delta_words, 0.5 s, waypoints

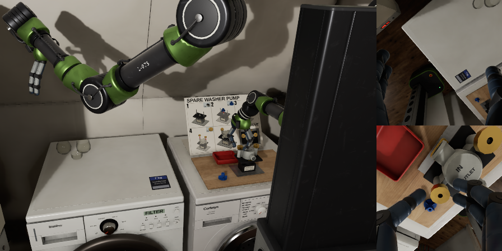R 258 636 1253, 5 100 -3, 87 -6 -49, 36, tips 0 -27 145, 12 26 147, -12 26 147. L -464 305 1035, -3 99 10, 45 -7 89, 126, tips 0 75 145, 12 -74 147, -12 -74 147. Base. Camera 772, 1 40 92, 100 -3 0

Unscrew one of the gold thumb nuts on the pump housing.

R left 1 away 1 tipaway 1 cw 6 tipleft 1 close 2t500502500i500498500m500498500 L away 1 B500500500
